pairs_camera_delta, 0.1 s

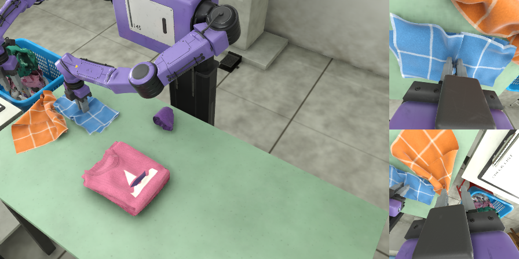R -660 -158 1311, 1 65 76, -100 3 -2, 34. L -437 -87 1419, 0 65 76, -79 -47 40, 13. Base. Camera 1835, 0 -65 -76

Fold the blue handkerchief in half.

R: position x=+0 y=+0 z=+0 | L: position x=+0 y=+2 z=+1 rotation rx=+0.0 ry=+0.0 rz=-0.1 grip=+7 | base forward=+0 left=+0 turn_left=+0.0
